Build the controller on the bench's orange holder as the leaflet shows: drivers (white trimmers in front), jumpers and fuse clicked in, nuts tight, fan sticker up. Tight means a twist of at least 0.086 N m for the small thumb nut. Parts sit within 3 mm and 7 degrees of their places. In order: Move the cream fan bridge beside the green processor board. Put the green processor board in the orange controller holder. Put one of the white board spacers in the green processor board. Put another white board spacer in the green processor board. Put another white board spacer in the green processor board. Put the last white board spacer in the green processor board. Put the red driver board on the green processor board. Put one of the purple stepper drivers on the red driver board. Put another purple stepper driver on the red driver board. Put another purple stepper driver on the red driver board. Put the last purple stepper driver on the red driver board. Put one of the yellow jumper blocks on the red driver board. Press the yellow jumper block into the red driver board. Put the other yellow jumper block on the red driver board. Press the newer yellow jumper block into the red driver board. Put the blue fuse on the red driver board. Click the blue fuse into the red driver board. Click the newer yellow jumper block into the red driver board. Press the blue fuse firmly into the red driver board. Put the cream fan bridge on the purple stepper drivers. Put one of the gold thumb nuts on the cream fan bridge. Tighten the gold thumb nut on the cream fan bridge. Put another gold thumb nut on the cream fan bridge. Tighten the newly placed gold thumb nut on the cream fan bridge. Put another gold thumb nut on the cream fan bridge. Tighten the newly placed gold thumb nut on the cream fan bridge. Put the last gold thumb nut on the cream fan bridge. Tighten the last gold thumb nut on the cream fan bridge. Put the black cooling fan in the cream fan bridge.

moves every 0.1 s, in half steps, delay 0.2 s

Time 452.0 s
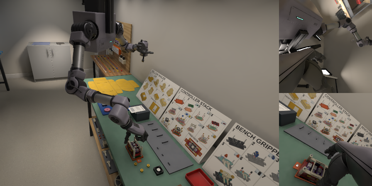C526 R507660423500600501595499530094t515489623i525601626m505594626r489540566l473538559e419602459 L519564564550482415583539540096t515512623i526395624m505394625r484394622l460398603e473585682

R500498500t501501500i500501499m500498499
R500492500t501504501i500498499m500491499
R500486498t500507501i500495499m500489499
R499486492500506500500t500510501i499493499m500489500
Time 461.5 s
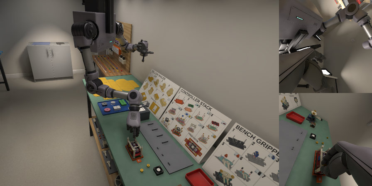C526 R507661436501600500492500400005t516537624i521555625m505559625r488543556l472540551e437616500 L519564564550482415583539540096t515512623i526395624m505394625r484394622l460398603e473585682

R494498503500564504500t501500500
R496500502500510504500t500499500i500501500m500501500
R496502502502456502500i500501500
R496502502502416502500t499497500i500502500m500503500
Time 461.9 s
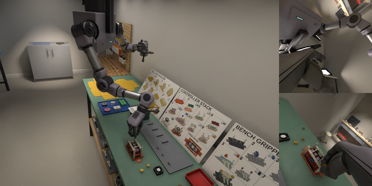C526 R507660436501600499432500427008t517535624i521556626m505561625r488543556l472540551e453610496 L519564563550482415583539540096t515512623i526395624m505394625r484394622l460398603e473585682

R496502502500396500500t499497499i500503499
R496502502500388500500t499497499
R498500502500388500500t500499500m500500499
R498498500500388498500t500501500m500499499
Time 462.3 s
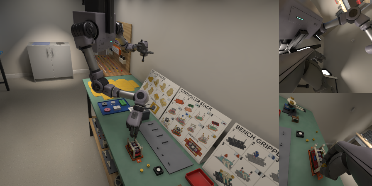C526 R507661436500600500475500403013t516533624i521559626m505563625r488543556l472540551e441615500 L519564564550482415583539540096t515512623i526395624m505394625r484394622l460398603e473585682

R498498500500388498500m500499500
R498498500500386498500i500499500
R500498498502384498500
R500498498502388498500
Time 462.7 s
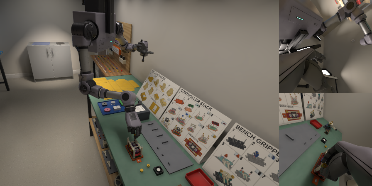C526 R506661437499600500554501416014t516532624i522561625m505563624r488543556l472540551e422618495 L519564564550482415583539540096t515512623i526395624m505394625r484394622l460398603e473585682

R498498500502388498500
R498498500502386498500
R500496498502386498500
R500494496502390498500t499499501i500501500m500499500r500498510l501497509
